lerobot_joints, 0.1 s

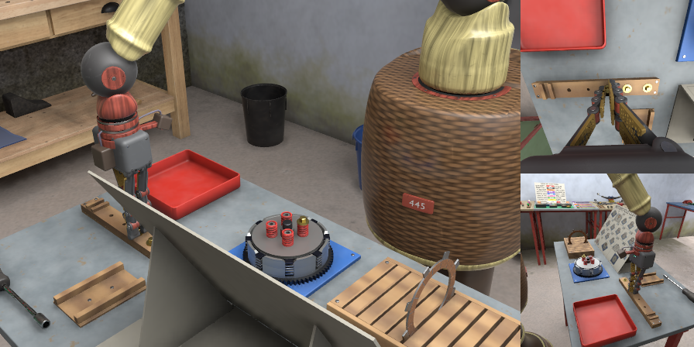R joints 34 36 30 75 0 39 -24, 566 -365 37, -1 0 -100, 17 99 0, 6. Torso joints 269. Camera 1154 331 620, -71 -51 -49, -57 82 -3
{"j1.pos": 34.2, "j2.pos": 36.3, "j3.pos": 29.7, "j4.pos": 74.9, "j5.pos": -0.2, "j6.pos": 39.3, "j7.pos": -24.3, "grip.pos": 5, "t1.pos": 268.7}

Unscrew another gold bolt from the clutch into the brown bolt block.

{"j1.pos": 34.2, "j2.pos": 36.3, "j3.pos": 29.7, "j4.pos": 74.9, "j5.pos": -0.1, "j6.pos": 39.1, "j7.pos": -24.4, "grip.pos": 12, "t1.pos": 268.6}
